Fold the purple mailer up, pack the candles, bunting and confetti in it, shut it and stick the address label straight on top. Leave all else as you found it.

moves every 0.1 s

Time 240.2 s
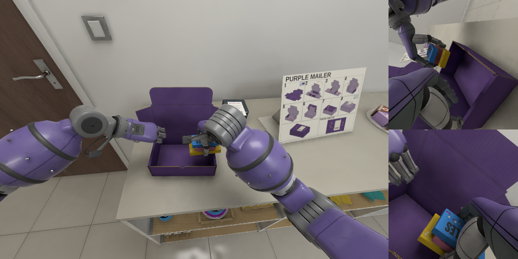C545 R506601329500600500486500599050t516512624i521577625m504578625r487577622e567591271 L460603337500585553400498504026t515474624i521433625m504433625r488432621e391568258 E500546

R458505507501496501500e473497513
R464506507500497501500e480493514
R473507506e488491513
R486504504t499512499m500497500r500497499e494494508
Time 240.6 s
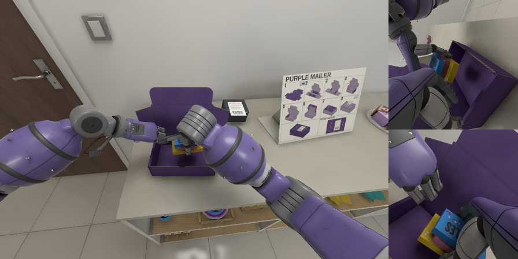C545 R492604332500600500482500598050t516512624i521577625m504578625r487577622e557588276 L460603337500585553400498504026t515474624i521433625m504433625r488432621e391568258 E500546

R496501502e499498503
hold
hold
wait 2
R501519502
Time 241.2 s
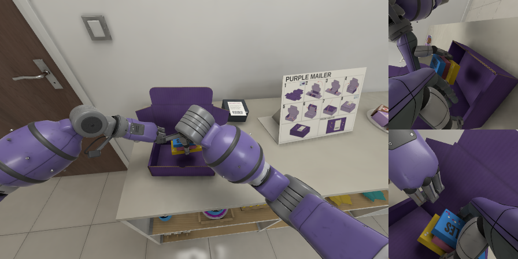C545 R491604332500600500482500598050t516512624i521577625m504578626r487577621e557588277 L460603337500585553400498504026t515474624i521433625m504433625r488432621e391568258 E500546

R501537503
R501540502
R500536501
R500529500
